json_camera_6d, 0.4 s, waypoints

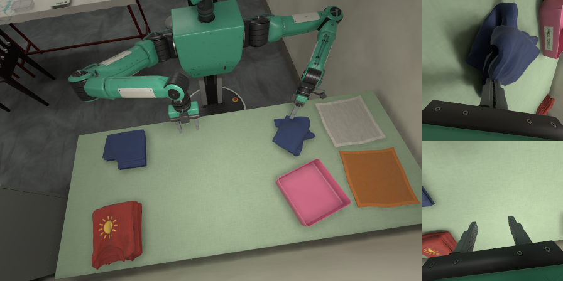R -93 -50 789, 9 62 78, 99 -16 0, 59. L 431 -129 1002, -24 84 48, -39 37 -84, 2. Base. Camera 947, -6 -40 -91
{"right": {"position": [-0.093, -0.050, 0.789], "rotation": [-0.125, -0.771, 0.625, 0.988, -0.156, 0.005], "gripper": 0.059}, "left": {"position": [0.431, -0.129, 1.002], "rotation": [0.888, 0.391, -0.241, -0.392, 0.371, -0.842], "gripper": 0.002}, "base": [0.000, 0.000, 0.000]}

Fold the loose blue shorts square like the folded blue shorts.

{"right": {"position": [-0.094, -0.050, 0.790], "rotation": [-0.130, -0.778, 0.614, 0.987, -0.158, 0.008], "gripper": 0.059}, "left": {"position": [0.429, -0.132, 0.991], "rotation": [0.886, 0.393, -0.245, -0.398, 0.374, -0.838], "gripper": 0.002}, "base": [0.000, 0.000, 0.000]}
